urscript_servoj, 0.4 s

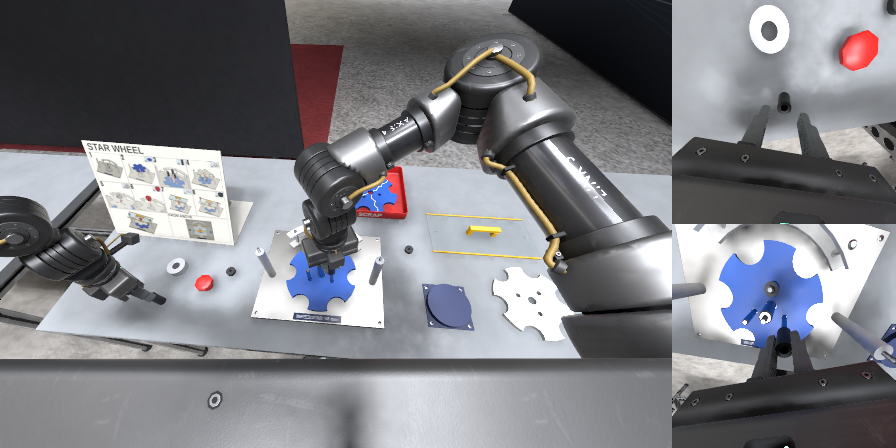R joints 100 -5 -107 116 -69 2 10, 362 12 131, 0 0 -100, 35 -94 0, 19. L joints 103 82 -127 123 -69 -11 -81, 318 499 66, 0 0 -100, -49 -87 0, 40. Torso joints 785. Base. Head 0 54. Camera 123 0 639, 58 0 -81, 0 -100 0
servoj([1.7534, -0.0954, -1.8673, 2.0212, -1.2081, 0.0291, 0.1701]) # right
rq_move(210) # right
servoj([1.8020, 1.4348, -2.2084, 2.1469, -1.2110, -0.1919, -1.4156]) # left
rq_move(163) # left
set_torso([0.785])
set_base([0.000, 0.000, 0.0000])
set_head([-0.0011, 0.9480])

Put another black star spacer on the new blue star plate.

servoj([1.7530, -0.0941, -1.8677, 2.0216, -1.2080, 0.0288, 0.1690]) # right
rq_move(254) # right
servoj([1.7852, 1.4290, -2.2143, 2.1404, -1.1881, -0.2031, -1.4195]) # left
set_base([0.000, 0.000, -0.0001])
